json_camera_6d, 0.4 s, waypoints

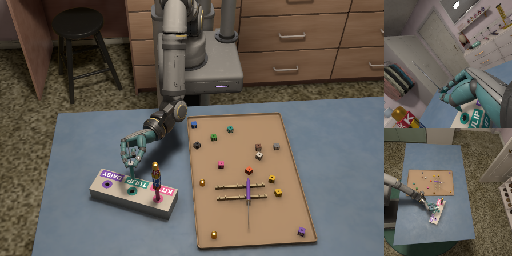R -153 90 1137, 3 78 -62, -100 2 -2, 0, tips 13 31 104, 13 49 106, 6 38 53. Base. Camera 1852, 0 -70 -71
{"arm": {"position": [-0.153, 0.090, 1.137], "rotation": [0.007, -0.623, -0.782, -1.000, 0.018, -0.024], "gripper": 0.000, "thumb": [0.013, 0.031, 0.104], "index": [0.013, 0.049, 0.106], "middle": [0.006, 0.038, 0.053]}, "base": [0.000, 0.000, 0.000]}

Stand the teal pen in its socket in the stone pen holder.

{"arm": {"position": [-0.158, 0.112, 1.147], "rotation": [-0.002, -0.702, -0.712, -1.000, 0.022, -0.019], "gripper": 0.000, "thumb": [0.014, 0.043, 0.100], "index": [0.015, 0.035, 0.101], "middle": [0.006, 0.037, 0.053]}, "base": [0.000, 0.000, 0.000]}
